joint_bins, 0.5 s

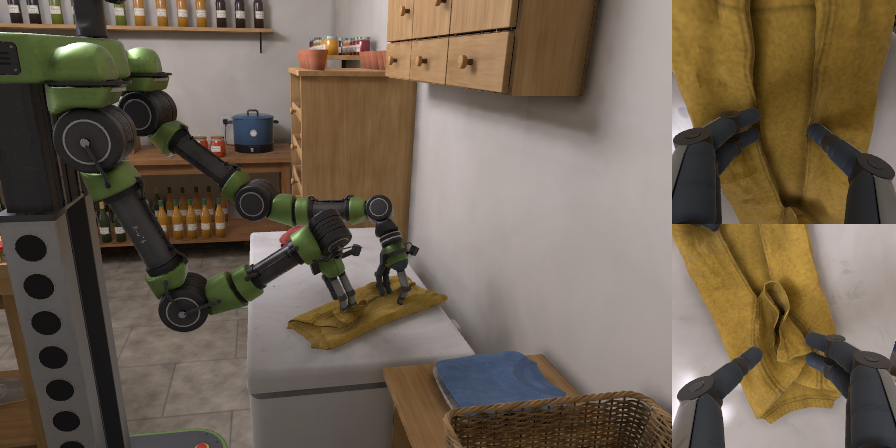R joints 0 15 107 48 -112 88, 566 -135 921, 28 9 -96, 31 -95 0, 45, tips 0 -31 146, 12 30 147, -12 30 147. L joints -17 46 48 31 -69 123, 729 -29 871, 3 2 -100, 36 -93 -1, 50, tips 0 34 145, 12 -33 146, -12 -33 147. Torso joints 597. Base. Camera 392 -1189 1484, 14 94 -32, 99 -15 1

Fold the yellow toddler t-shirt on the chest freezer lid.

121 132 118 115 133 124 90 128 128 128 128 128 128 128 128 128 128 128 128 128 128 128 103 128 129 129 128 128 128 128 128 128 128 128 128 128
